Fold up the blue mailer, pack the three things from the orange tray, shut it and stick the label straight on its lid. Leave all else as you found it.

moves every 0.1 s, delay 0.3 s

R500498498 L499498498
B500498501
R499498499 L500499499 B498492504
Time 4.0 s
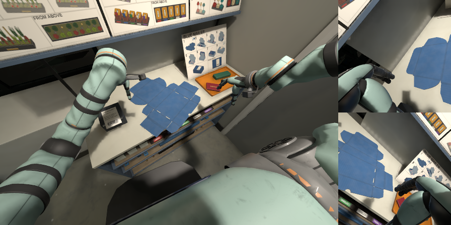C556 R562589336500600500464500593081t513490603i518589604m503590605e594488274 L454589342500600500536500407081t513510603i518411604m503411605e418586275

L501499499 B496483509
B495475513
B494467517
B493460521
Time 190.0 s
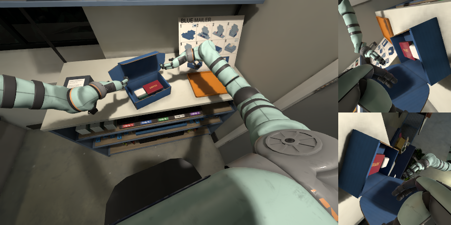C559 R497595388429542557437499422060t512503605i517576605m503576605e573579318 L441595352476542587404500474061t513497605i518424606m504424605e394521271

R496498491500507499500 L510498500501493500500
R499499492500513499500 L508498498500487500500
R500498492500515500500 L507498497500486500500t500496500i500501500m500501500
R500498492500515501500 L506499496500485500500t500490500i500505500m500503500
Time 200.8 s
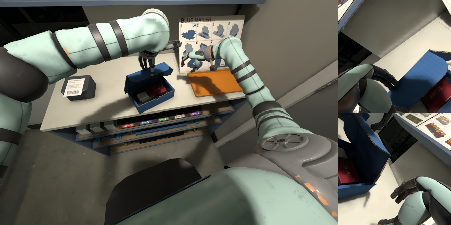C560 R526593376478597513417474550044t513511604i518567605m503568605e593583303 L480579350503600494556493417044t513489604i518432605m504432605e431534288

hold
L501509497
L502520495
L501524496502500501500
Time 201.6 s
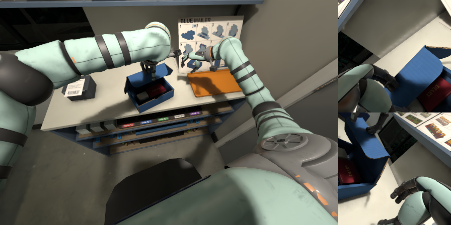C559 R526593377477596514417474550044t513511604i518567605m503568605e593584305 L480584351501600499556498417038t513489604i517438605m504438603e430537290

R497503506 L496499506t500499500
Lt500499500m500499503
Li500496500m500499501
Li500497500
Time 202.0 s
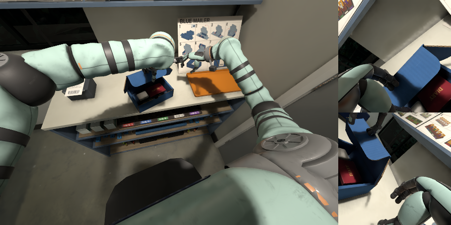C559 R526594377477596513417474550044t513511604i518567605m503568605e592584305 L480584351496600505555507417043t513488605i518434605m503432605e431537290

Lm500500499
Li499500500m500501499
hold
Li499502500m500501499
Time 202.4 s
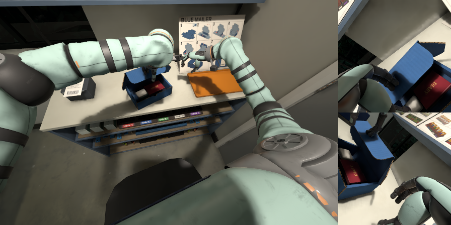C560 R526593376477597513417474550044t513511604i518567605m503568605e593583303 L480585350498600503556503417044t513487604i518431605m504432607e431537289

Li500501500
Li500501500
hold
Li500501500
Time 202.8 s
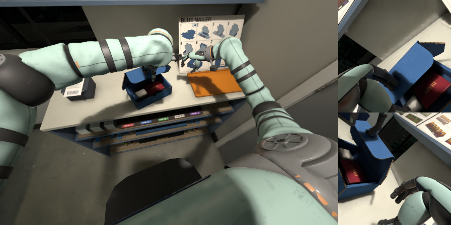C560 R526594376477597513417474550044t513511604i518567605m503568605e593583303 L480585350498600502556503417042t513487604i518432605m504434605e431537288

hold
hold
L499484499t500502500i500498500m500499500
R498498500500499501500 L496469497501502500500
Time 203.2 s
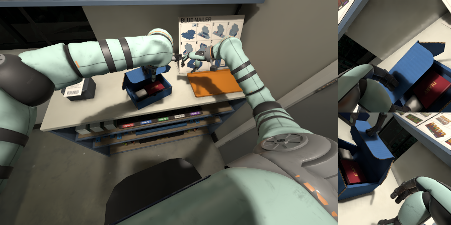C559 R526594376477597513417474550044t513511604i518567605m503568605e593583303 L480585350498600502556503417041t513487604i518434605m504434605e431537289

R492495504499494505500 L482466490506509498500m500499500
R486491508498489508500 L466471484511516497500
R483487511498487510500 L454478484514521497500
R484486511498487511500 L449486489516524497500
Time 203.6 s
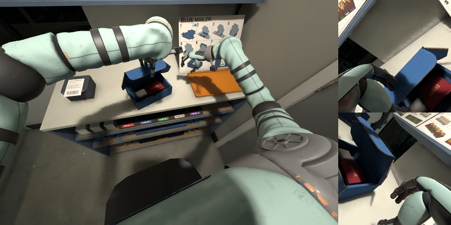C560 R526593376475596512417473548044t513511604i518567605m503568605e593584303 L479577349499600504553504415044t513489604i518432605m504433605e429534288

R485485510498487511500 L451496494517525496500
R484484508498488511500 L455504498517525497500
R479485504499489509500 L461515498517525497500i500501500
R474486501499491508500 L468524495517524497500
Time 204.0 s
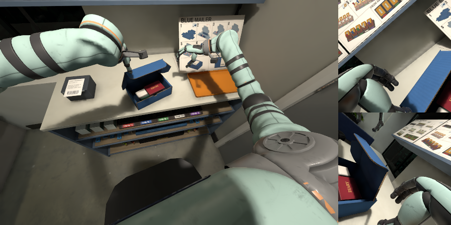C559 R519589381459591503414461533044t513511604i518567605m503568605e585582310 L460569345509596525524523406044t513489604i518432605m504433605e400536278

R472489499499493506500 L478528492515520497500
R475493498499495504500 L487526491511515498500
R486496498 L494516494506508498500
hold
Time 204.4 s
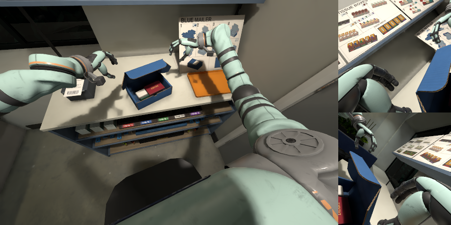C560 R509583383447585493416450520044t513511604i518567605m503568605e574579318 L445576345525587542492545411044t513489604i518433605m504433605e379552257

hold
hold
hold
hold
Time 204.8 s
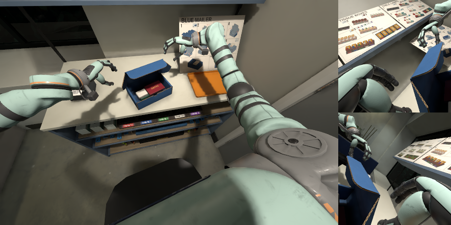C559 R503582383446583490417448518044t513511604i518567605m503568605e569578320 L443582344532583546484552416044t513489604i518433605m504433605e375559249

R492508498 L504509506
R484516496 L510517512
R481512490 L517512513499499500500e515510518
R480504485500500499500 L521504512
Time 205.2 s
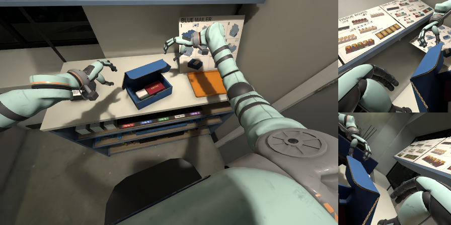C559 R503582383446583491417448518044t513511604i518567605m503568605e569578320 L443583344532583546484552416044t513489604i518433605m504433605e375559250

R482500482 L523500509
R485501482500500501500 L521500506501500501500
R494506485502497506500 L515505499505503500500
R503512488503493510500t502502500 L508512492510507499500t501498500
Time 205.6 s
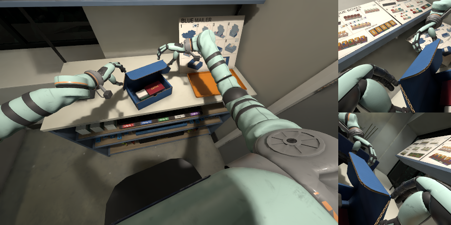C559 R495587379446584491416449518044t512510604i518567605m503568605e566583318 L451588350531584545485551415045t512490604i518433605m504433605e381564256

R507515488503490513500 L506515488514509498500t501497500
R507516488504488514500t502502500 L506516487515511498500
R508519489504485514500t502502500 L506518487515515498500t501497500
R508520490504482514500i500501500 L506519488515518498500
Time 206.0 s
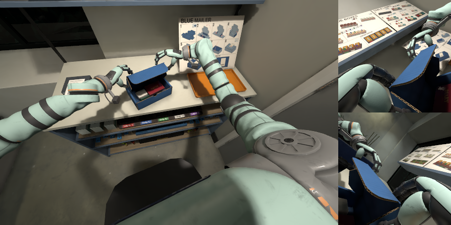C559 R493591373439578489421440511045t512510604i518567605m503568605e566588314 L457592350535579551479559422046t512491604i518433605m504433605e384571258

R507517491504482512500 L505517489513517499500
R505513492503485508500 L503514491509515499500t501498501
R506506497502491504500e484489510 L498506492505509499500
R506501501e489492507 L491497492
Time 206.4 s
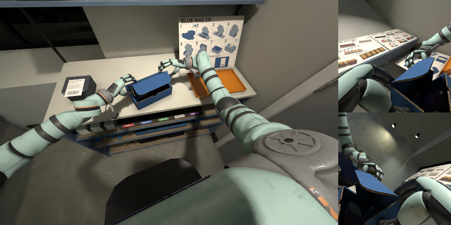C559 R497599369428565478435425489044t513511604i518567605m503568605e562591313 L460599345549566557466575443044t512489604i518433605m504433605e385582250

R503499500t501501501e494495504 L481485489498496500500t501500500
Ri500499500 L477473486495490500500t500501500
Rt499499500 L488467485490483501500t500502499
R501498498 L503465487486476502500
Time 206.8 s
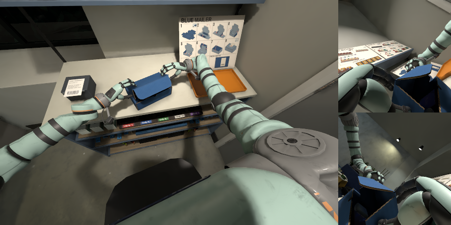C560 R499602368427562472441421481044t513512604i518569605m503568605e557587316 L458601341555562556461578451042t513487605i518433605m504433605e384583247

L515470493485473502500e508495521
L521475499484473502500e522499538
Ri500498500 L524480505484473502500
L527486509484473503500
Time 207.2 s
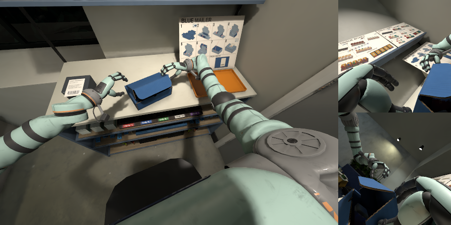C559 R499602368427562472441422481044t513511605i518568605m503568605e557587317 L454588336537573558477567430044t513489604i518433605m504433605e379577243

Ri499498500 L530492513484473503500
L533496516484473503500
L535501516484472503500
Ri500498500 L535506515485473503500
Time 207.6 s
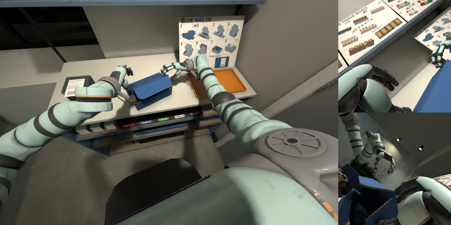C559 R499602368427562471441422481045t513511604i518568605m503568605e556587317 L463582339513587548508547412044t513489604i518433605m504433605e394579262

L532510512486476503500e572492518
L526511508489481503500e553484513
L514506503494489502500e528488507
Ri501497500
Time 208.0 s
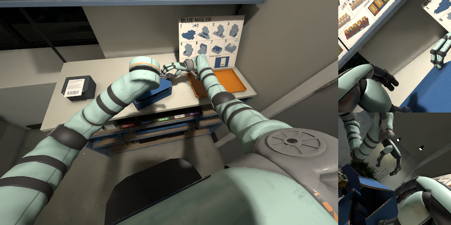C559 R499602368427562471441422481045t513511604i517568605m503568605e556587317 L477584345494596527543527414044t513489604i518433605m504433605e428581277

hold
hold
hold
hold
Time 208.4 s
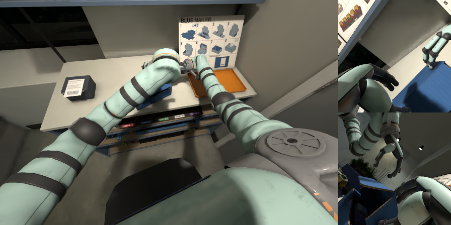C559 R499602368427562471441422481044t513511604i518568605m503568605e556587316 L482586347489598518554521419044t513489604i518433605m504433605e442577280

L501498498
Ri500498499 L501498498
hold
hold
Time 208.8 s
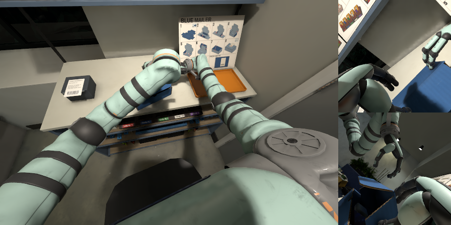C559 R499602368427562471441422481044t513511604i518567606m503568605e556587317 L482586347489598518554521418044t513489604i518433605m504433605e442577280

Ri500498500 L497510498500501500500e488495502
L495522499500502500500e480496502
L492522504e483497502
L492518508e489496502
L493514509502500501500
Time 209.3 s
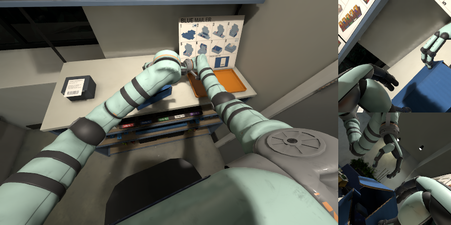C559 R499602368427562471441422481044t513511604i518568605m503568605e556587317 L482589347489598518553521418044t513489604i518433605m504433605e441577280

L494513507504500502500
L497513501507500504500
R500497499i500500501 L501512496510500506500t500498501
R504490504500503499500i500501500 L503513494511500507500
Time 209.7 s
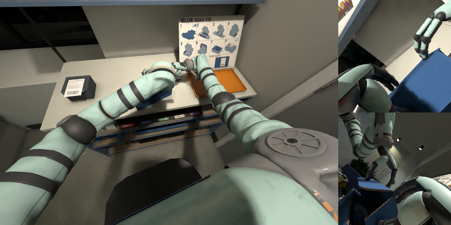C559 R499602368427562472441422481044t513511604i518567605m503568605e556587316 L479598350488597519552523418045t513490604i518433605m504433605e436576281

R509483508499506498500e504500500 L502515494510500506500
R515480507499512492500i500501500e514510491 L502516495507500504500
R517480504499518487500e526515485 L501513496
R515483502500517488500 L503504493495500497500t500497500
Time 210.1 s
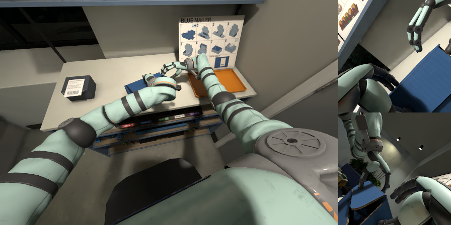C559 R500600369427563473440422482044t513511604i518567606m503568605e557587317 L479603350480593532550538422045t513490605i518433605m504433605e435579280

R512487502500514490500 L506497490486500491500i500502500e503499500
R510490502499513491500 L507494489482500488500t500494499i500506500m500503500e505498501
R510491502499513490500 L507493490483500489500t500500499i500501500m500502500
R513492503500515488500e522497495 L505498492487500491500i500499500m500502500
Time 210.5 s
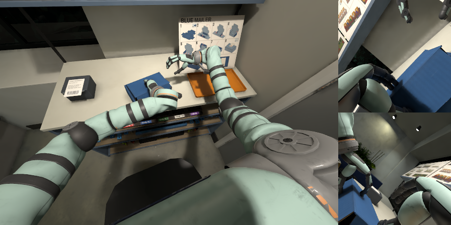C559 R507593372433573488426432498044t513511604i518568605m503568605e566592312 L480608348478591534549541423047t513490605i518432605m504430605e435582278

R515494503500517487500 L502504495491500494500t500503500
R516497504499519485500 L500507497493500496500
R516500504499520484500 L500506498496500497500m500502500
R515502504500518486500 L501492496500500500500e496490505
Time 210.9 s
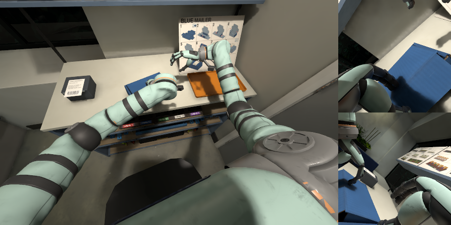C559 R513590374445583500418445515044t513511604i518568605m503568605e575592308 L483607344493599511553513416043t513487604i518433605m504431605e438582278

R512503503500515489500 L502478494504500502500m500503500e496486507
R509503502500512491500 L501474495505500503500e500491505
R506502501500508493500 L501479496504500502500m500501500
R503500500500504496500 L501488497m500499500
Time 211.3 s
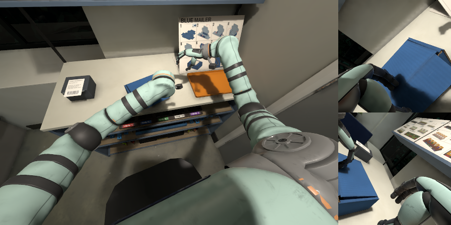C559 R520591377467594511416465540044t513511604i518568605m503568605e584589306 L484608343497600505553506416045t513489604i518432605m504432605e437581279

hold
hold
hold
hold
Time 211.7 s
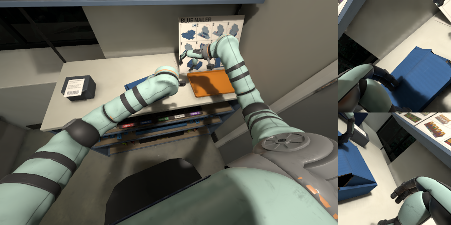C559 R524593378478596515418474551044t513511604i518568605m503568605e586588305 L485600342494599511553512416044t513489604i518432605m504434605e437579280

L499498498
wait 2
R493502499492505504500t500497500i500503500m500503500 L498495500
R485507499484509508500t500492500i500508500m500509500 L497492502499500500500
R481509499479511510500t500488500i500513500m500513500 L497491503
R480511498477513510500t500490500i500510500 L497491503499500499500
R479511498477514511500e484505505 L497491503498500499500e498490505
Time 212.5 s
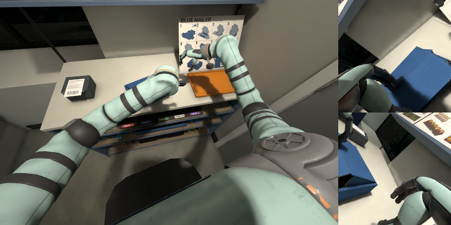C559 R523593378476597511421474555045t513510604i518568605m503568605e585588306 L484599342494599511553512416044t513489604i518432605m504433605e437579280

R479512498477514511500e483507503 L497490503498500499500e496486506
R479513497477513511500e484507502 L496488504499500499500e494482507
R478514495480512510500 L495485506498500498500e493477509
R479516491488507506500 L494480509497500497500e493470510
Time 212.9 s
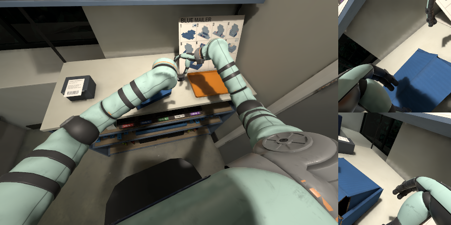C559 R514598377460590484437485576069t512499605i518580606m503580605e580589308 L483596344495600508553510416044t513489604i518432605m504433605e437576281

R481516488 L493476510496500497500e493466510
R487512490 L495483506e496477507
R493508494 Le499492502
R497504497
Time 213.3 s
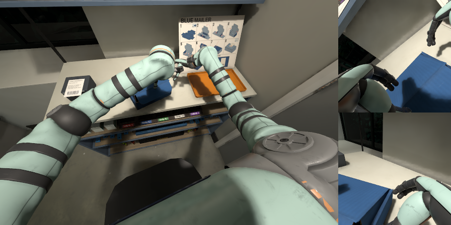C559 R504605375445577468451501587070t512498604i518580606m503581605e574593307 L482591347498600505553505416044t513489604i518432605m504433605e435566285

hold
hold
hold
L504502492507503503500t500505500i500495500m500494500
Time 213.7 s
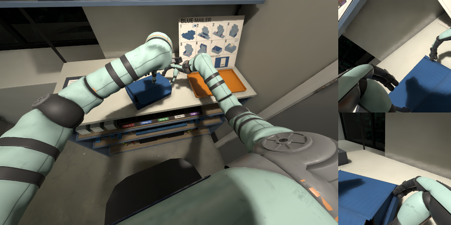C559 R500610373444577468451501587070t512498604i518580606m503581605e572596305 L481587350499600502554502416044t513489604i518432605m504433605e433560287

R500499499 L509505486515506508500t500508500i500492500m500492500
R500500498 L511508482520507510500
R500500497 L513510480521508511500
R499500498 L513512480522508512500
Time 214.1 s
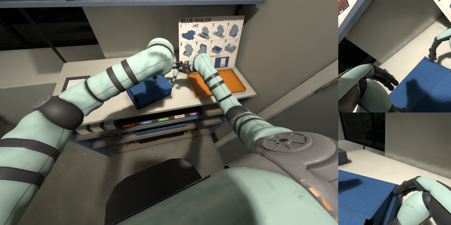C559 R500610373444577468451501587070t512498604i518581606m503581605e572596305 L482588348495599510551511414049t513491604i518430605m503430605e433561286

R499500498 L512513481523508511500e499509497
R499500498 L509518485524508510500e498506498
Rm500499501 L504525491525508509500
L500526496523508508500e499514494
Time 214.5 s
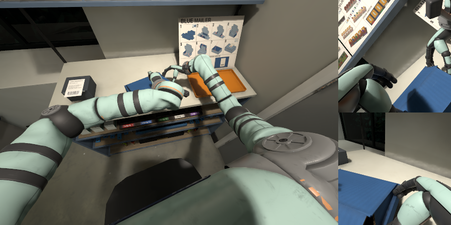C559 R500611373444577468451501587070t512498604i518581606m503581605e572596305 L487593341482588543536547419060t513497604i518424605m503425605e431568284

L498523499520508507500e499518492
L494515506512505504500e497512494
R499500498m500499501 L490505512504501501500e495504497
L491493510501500500500e494500499
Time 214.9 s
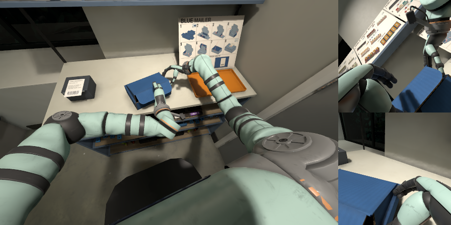C559 R500611373444577469451500587070t512498604i518581606m504581605e572597305 L489603339479564574518577438060t513497604i518424605m503425605e430573282

L495484505
L497479502
L497478502
Rm499498500 L497479503
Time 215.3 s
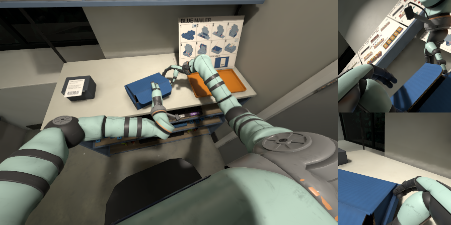C559 R500611373444577469451500587070t512498604i518581606m504581606e572597305 L486603344480558579515581444060t513497604i518424605m503425605e428576280

L497480503
L496480503e496487505
L497480501499500500500
Rm499498500 L505486492495499498500
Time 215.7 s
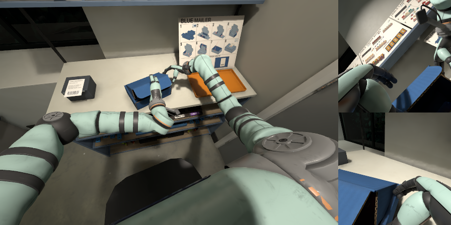C559 R500611373444577469451500587070t512498604i518581606m504581605e572597305 L485595345480558579515581444060t513497604i518424605m503425605e425573281

L511491484489497496500
L507489489481494494500e512507499
L499485501475491491500e513498503
L494487508473490489500e515498503
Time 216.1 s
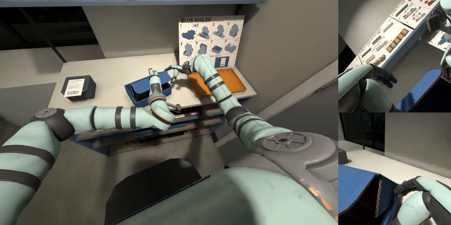C559 R500611373444577469451500587070t512498604i518581606m504581605e573597305 L486588343481563575517577439060t513497604i518424605m503425605e425570282

L492492510472490489500e517500503
L488499513473490488500e516497503
L486506515474490487500e509488505
L487508514477492487500e501477508
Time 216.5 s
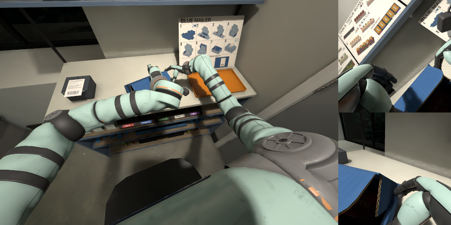C559 R500611373444577469451500587070t512498604i518581606m503581605e572597305 L485585344483589543535546419060t513497604i518424605m503425605e430572283

Rm499499501 L490506511482493489500e498474509
L493501505491496494500e498482506
L497498500498499498500
hold
